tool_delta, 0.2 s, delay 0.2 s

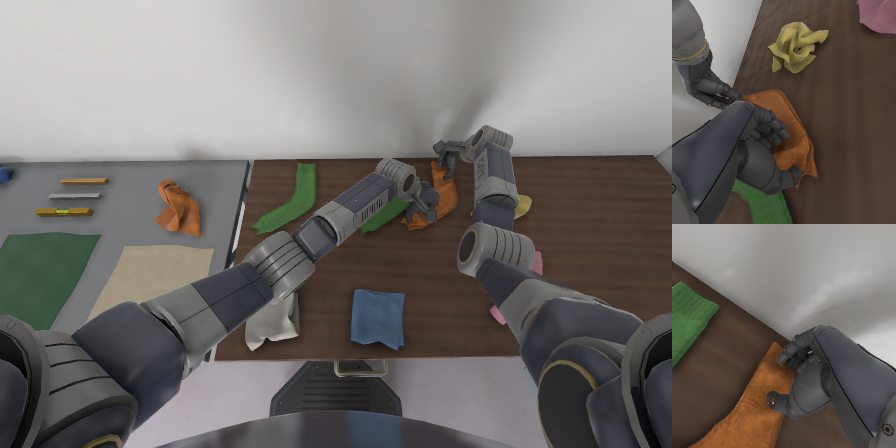R 340 638 607, -1 100 1, 2 -1 100, 40, tips 15 19 124, 21 74 126, 4 74 125, -12 75 121, -27 77 109. L 229 637 435, 1 100 0, -87 1 -50, 40, tips 15 -19 124, 21 -75 125, 4 -75 125, -13 -75 122, -28 -77 109. Base. Head 0 57. Camera 1470, 0 84 54, 100 0 0

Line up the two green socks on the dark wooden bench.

R500501479500500500499t500500500m500500500r500500500l500500500 L500501480500500500499t500500500m500499500r500499500l500501500 B500500500
